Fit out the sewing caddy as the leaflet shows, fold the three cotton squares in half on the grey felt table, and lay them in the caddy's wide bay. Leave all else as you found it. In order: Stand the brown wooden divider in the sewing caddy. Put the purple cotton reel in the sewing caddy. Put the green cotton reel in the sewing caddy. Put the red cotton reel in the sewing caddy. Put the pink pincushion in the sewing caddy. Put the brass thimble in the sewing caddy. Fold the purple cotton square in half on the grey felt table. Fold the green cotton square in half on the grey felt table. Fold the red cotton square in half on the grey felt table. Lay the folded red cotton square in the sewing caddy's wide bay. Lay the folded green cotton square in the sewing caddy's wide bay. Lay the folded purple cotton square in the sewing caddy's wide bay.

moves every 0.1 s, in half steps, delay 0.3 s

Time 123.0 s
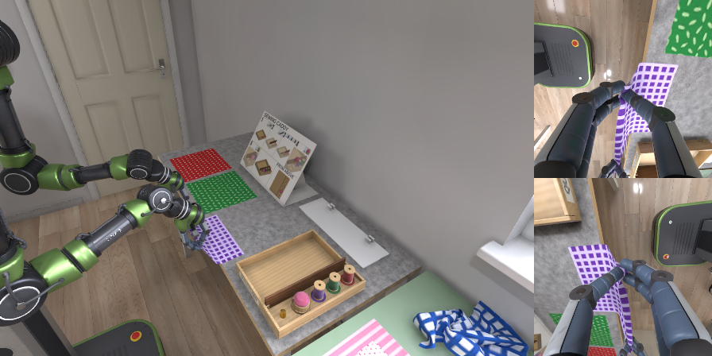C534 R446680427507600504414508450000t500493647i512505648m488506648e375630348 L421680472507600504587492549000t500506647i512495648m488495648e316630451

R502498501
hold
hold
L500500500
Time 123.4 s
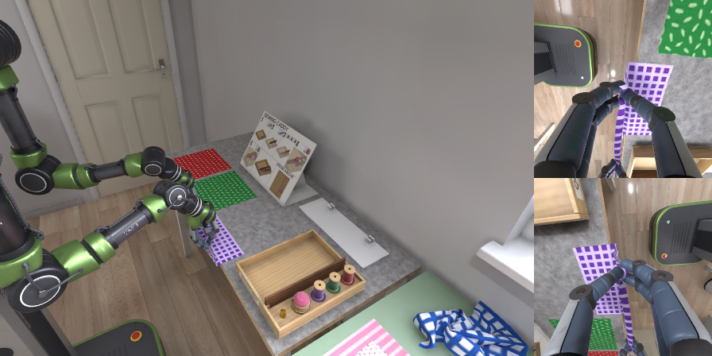C534 R452681430503600502413503450000t500493647i512505648m488506648e379630354 L426681475502600501587497549000t500506647i512495648m488495648e324630452

hold
hold
L498500499
L498500499
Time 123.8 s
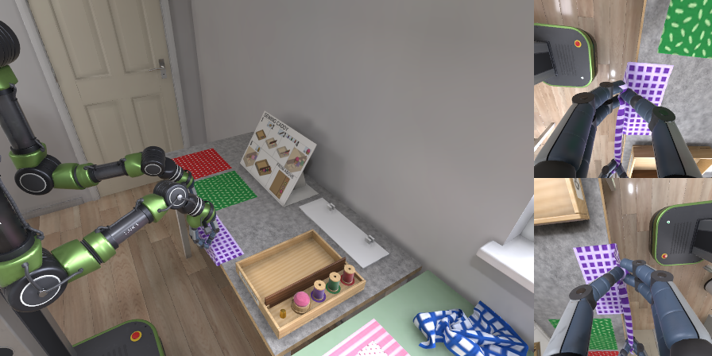C534 R452681431503600502413504450000t500493647i512505648m488506648e379630354 L426681475502600501587497549000t500506647i512495648m488495648e324630452

hold
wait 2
R517508511496500507500 L515508510496498507500
R537518524492500516500 L534518522491498513500
R560532540484500526500 L558532537485498524500
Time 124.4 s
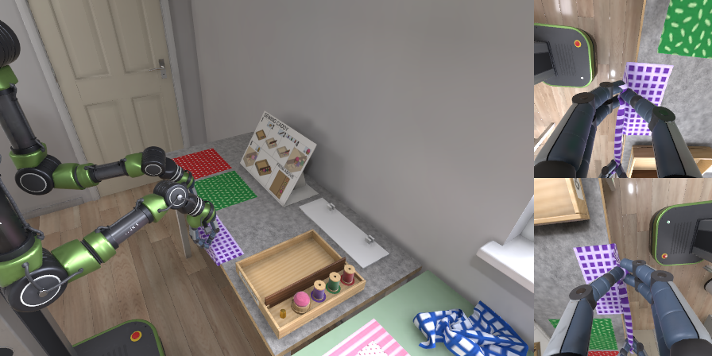C534 R452681431503600502413504450000t500493647i512505648m488506648e379630354 L426681475502600501587497549000t500506647i512495648m488495648e324630452

R576544549481500533500 L573542547482500531500
R580552550478500538500 L576550549478500538500
R577556547477500540500 L574556545477500540500
R566556539478500538500 L564556538478500538500
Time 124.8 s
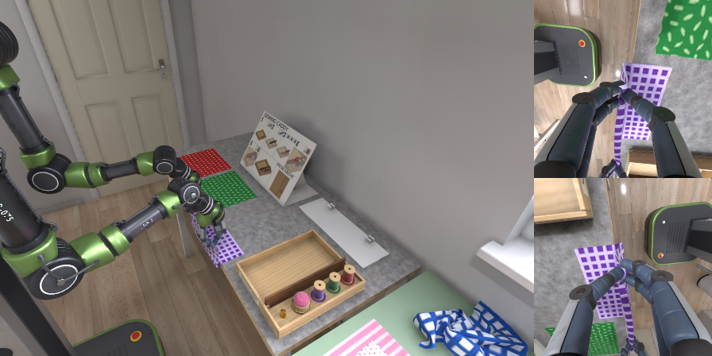C534 R457685434494600497413493450000t500493647i512505648m488506648e386630361 L431685478494600496586507550000t500506647i512495648m488495648e332630454

R554554530480500535500 L551556531480500535500
R542552524483500529500 L541552526483500529500
R533546519486500527500 L530546520484500526500
R520530510491500518500 L519530512
